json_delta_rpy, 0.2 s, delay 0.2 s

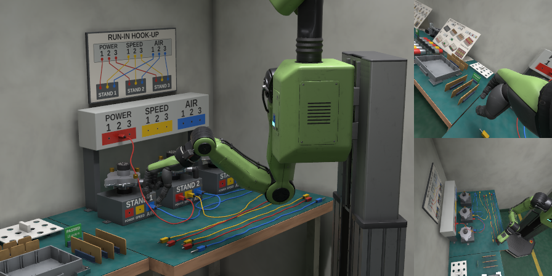R 438 -241 166, 24 9 -97, 86 -48 17, 9, tips 15 30 124, 16 64 125, 7 44 74, -10 40 66. Base. Camera 433 1580 733, -8 -97 -21, -100 8 -1

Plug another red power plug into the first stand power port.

{"arm": {"position": {"x": -15.7, "y": -12.9, "z": -18.2}, "rotation": {"roll": 5.0, "pitch": -1.8, "yaw": -3.1}}}
